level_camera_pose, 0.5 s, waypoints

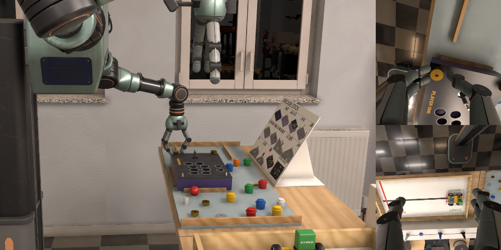R 40 115 924, 0 100 0, -12 0 99, 126, tips 0 -75 146, 12 74 147, -12 74 147. L -33 570 1943, 0 100 0, 96 0 29, 30, tips 0 24 145, 12 -23 146, -12 -23 146. Base. Camera 649, 1 23 97, 100 -2 0
R510529481500600500488500599126t500500500i500500500m500500500 L492643736500600500596500529030t500500500i500500500m500500500 B500500500

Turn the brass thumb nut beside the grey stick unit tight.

L492642735500600500597500526003t500488500i500511500m500512500 B501500500
